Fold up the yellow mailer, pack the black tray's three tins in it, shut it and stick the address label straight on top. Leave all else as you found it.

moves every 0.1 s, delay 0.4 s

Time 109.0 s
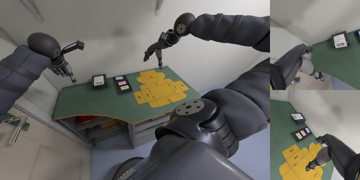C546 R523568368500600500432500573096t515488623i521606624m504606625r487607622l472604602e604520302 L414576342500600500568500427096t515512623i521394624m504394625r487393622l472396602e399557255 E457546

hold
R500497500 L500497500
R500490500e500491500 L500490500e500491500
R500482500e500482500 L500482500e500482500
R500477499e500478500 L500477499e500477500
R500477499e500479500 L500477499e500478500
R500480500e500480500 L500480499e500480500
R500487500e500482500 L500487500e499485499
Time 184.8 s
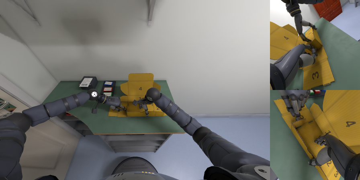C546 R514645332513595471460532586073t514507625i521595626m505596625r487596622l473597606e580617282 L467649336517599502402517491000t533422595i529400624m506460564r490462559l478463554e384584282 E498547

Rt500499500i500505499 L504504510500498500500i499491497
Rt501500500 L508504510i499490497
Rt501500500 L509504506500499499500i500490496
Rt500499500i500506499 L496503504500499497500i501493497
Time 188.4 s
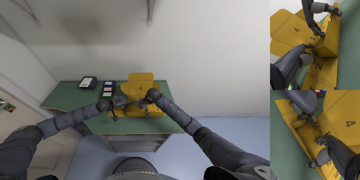C547 R514645332513595472460531586083t515498624i521597625m504595625r487596622l473597606e581618282 L479651346510595529422526443000t533422595i530389621m506460564r490462559l478463554e389599276 E498547

Ri500506499
hold
Li500501500
L494501498500502500500
L484499491500505500500i499501501
Rm498507500 L476499490499508500500i499501501
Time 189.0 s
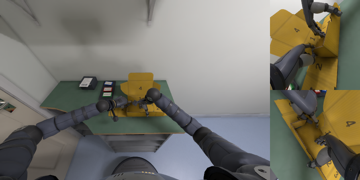C546 R514645332513595472460531586083t515498624i521597625m504596625r487596622l473597606e581618282 L479651346510595529422526443000t533422595i529389620m506460564r490462559l478463554e389599276 E498547

Ri500505498 L473501496499509500500
Ri500505499 L475502501499509499500i501500500
L478501504499508499500
L479500505498507500500
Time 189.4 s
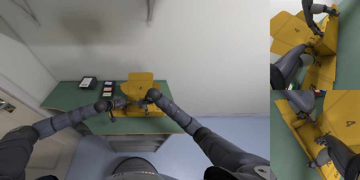C547 R514645332512595472460531586083t515498624i521597625m504595625r487596622l473597606e580617282 L477651345511595529421526445000t533422595i529390621m506460564r490462559l478463554e385597274 E498547

L479500506497506500500
Rt499502501i500504499 L478499505497507500500
L479498502496509499500
Ri500504499 L479497500496510498500
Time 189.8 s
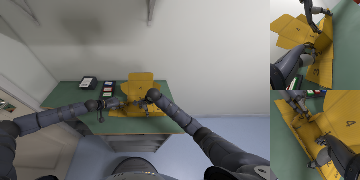C547 R514645332512595472460531586084t515497624i521597625m504596625r487596622l473597606e581618282 L465651343515595527414526457000t533422595i529391621m506460564r490462559l478463554e378583275 E498547

L473495500494509501500
L465493498490507505500
Rm499506501 L463492496487499510500
Rt500503500i500503500 L467493493486491516500
